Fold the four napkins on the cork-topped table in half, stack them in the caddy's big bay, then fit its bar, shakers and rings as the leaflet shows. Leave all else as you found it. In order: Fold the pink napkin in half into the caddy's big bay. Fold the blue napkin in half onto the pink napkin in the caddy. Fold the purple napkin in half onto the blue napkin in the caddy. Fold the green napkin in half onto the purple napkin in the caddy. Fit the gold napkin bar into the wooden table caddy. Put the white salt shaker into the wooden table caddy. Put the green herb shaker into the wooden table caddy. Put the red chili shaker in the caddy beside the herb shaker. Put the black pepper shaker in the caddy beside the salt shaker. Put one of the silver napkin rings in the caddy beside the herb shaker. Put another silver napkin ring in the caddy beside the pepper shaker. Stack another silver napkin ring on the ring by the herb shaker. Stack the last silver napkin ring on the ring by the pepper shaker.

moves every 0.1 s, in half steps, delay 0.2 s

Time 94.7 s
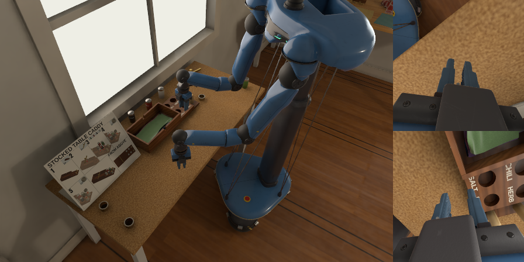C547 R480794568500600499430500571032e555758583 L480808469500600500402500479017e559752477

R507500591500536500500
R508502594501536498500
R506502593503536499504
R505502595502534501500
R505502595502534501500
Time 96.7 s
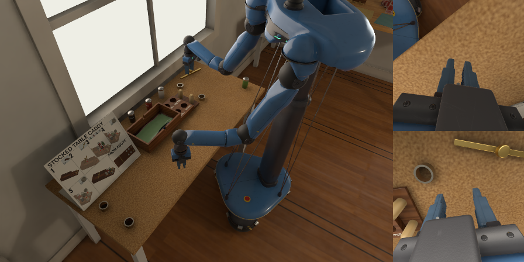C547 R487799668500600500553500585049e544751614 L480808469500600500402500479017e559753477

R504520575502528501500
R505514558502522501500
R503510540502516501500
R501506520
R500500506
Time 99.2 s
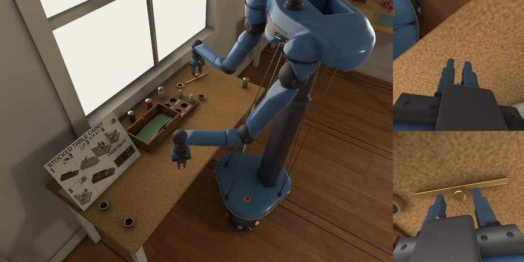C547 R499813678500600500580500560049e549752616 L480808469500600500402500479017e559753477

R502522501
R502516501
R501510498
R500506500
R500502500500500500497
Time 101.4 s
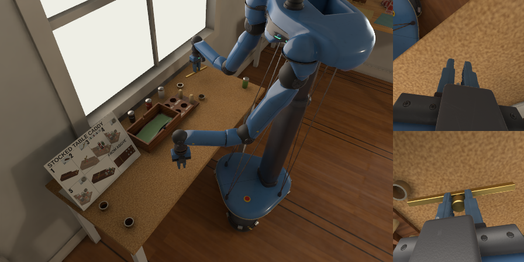C547 R498801673500600501573499568023e550753612 L480808469500600500402500479017e559753477

R476476432500468500500
R476478430500466500500
R475478428500468500500
R472480426498468499500
R468484425498470499500
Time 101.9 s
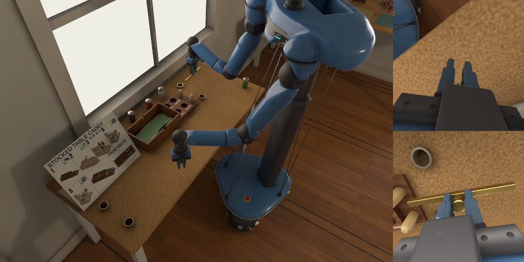C547 R492795655501600501549499587023e551755604 L480808469500600500402500479017e559752477

R466488424499474502500
R468492429499472502500
R470492436498468499500
R467494437498466499500
R465496432500466500500
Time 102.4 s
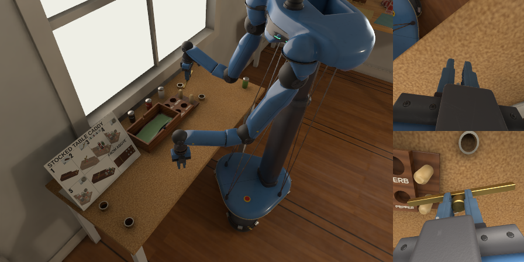C547 R484792636500600501525499597023e551756599 L480808469500600500402501479017e559753477

R464498428500468500500
R462496424499468502500
R460496423497468501500
R460498422498468499500
R459498421500466500500
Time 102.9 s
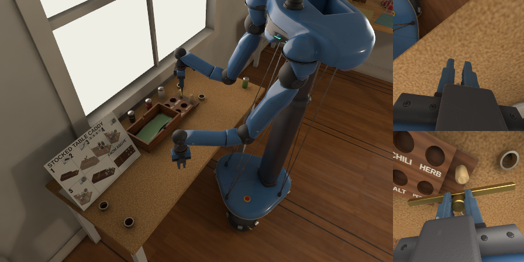C547 R474791617501600501493499600023e547756594 L480808469500600500402500479017e559753477

R459498421499466502500
R459496421499468502500
R460496422500468500500
R460496423498466499500
R461498426498466499500
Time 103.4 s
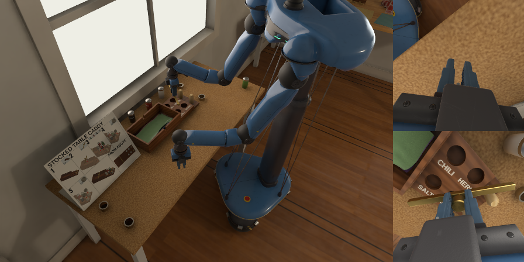C547 R462791594501600501461500592023e539753589 L480808469500600500402500479017e559753477

R464498429499468502500
R466498435499468502500
R470496441500468500500
R472496446500470500500
R473498448499478502500
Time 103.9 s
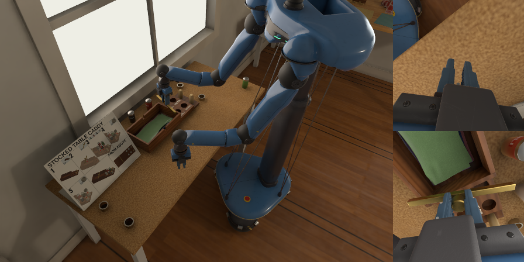C547 R451792574501600501434500575023e529749582 L480809469500600500402500479017e559753477

R474500451497488501500
R474500453498494499500
R474502453500494500500
R472504452499494502500
R473504455499492502500
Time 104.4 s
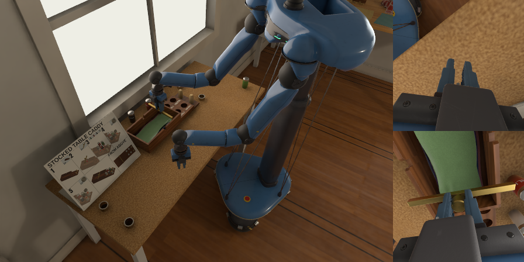C547 R444792559501600500421501562023e521743576 L480808469500600500402500479017e559753477

R474506457500492500500
R478508463500494500500
R486510477500496500500
R493514491
R499512497
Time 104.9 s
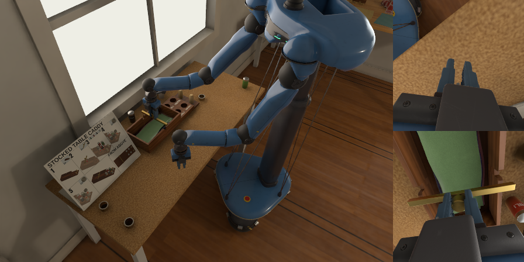C547 R436795547501600500417501556023e513735569 L480809469500600500402500479017e559753477

R502506501
R502502501
hold
hold
hold
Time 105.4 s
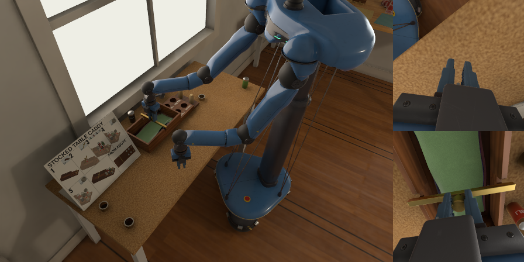C547 R435798546501600500417501556023e511734568 L480808469500600500402500479017e559753477

R500500500
R500504500499498502500
R502506501
R502508501
R500508500
R500506500
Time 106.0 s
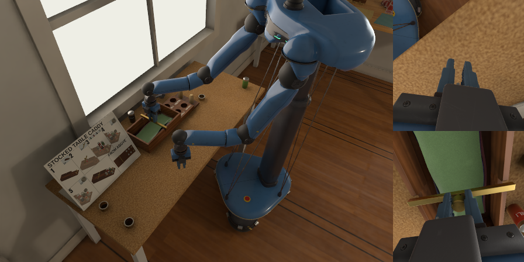C547 R435800546500600500416500555023e512734569 L480808469500600500402501479017e559753477

R502508501
R502508501
R500508500
R500506500
R500506500
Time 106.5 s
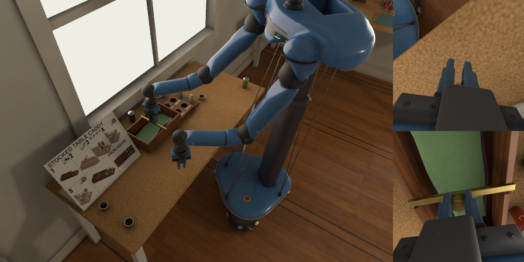C547 R435803546500600500417500555023e512734569 L480809469500600500402501479017e559753477

R502506501
R502504501
hold
hold
R500498500
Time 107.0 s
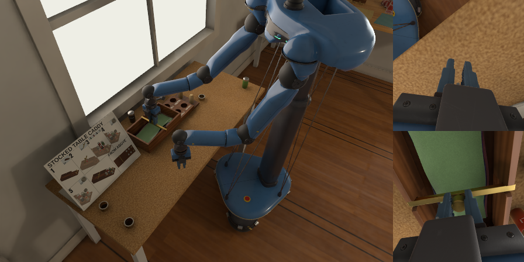C547 R435805546500600500416500555023e511733568 L480808469500600500402500479017e559752477

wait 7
R500498500500500500519
hold
hold
hold
hold
R502500501
hold
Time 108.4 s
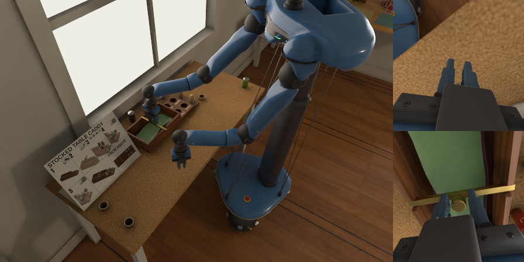C547 R435804546500600500416500555041e511733568 L480808469500600500402500479017e559752477

hold
R500498500
R501490498
R501480498
R503466499
R502456505
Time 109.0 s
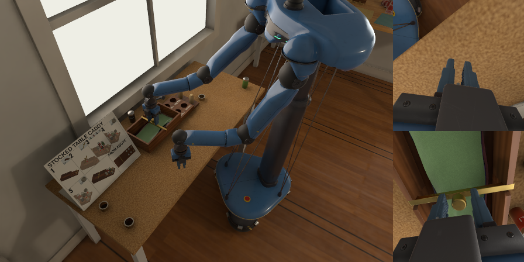C547 R435803546500600500416500555042e511734568 L480808469500600500402500479017e559753477

R503464520500504500500
R504478534500506500500
R503490525500504500500
hold
hold
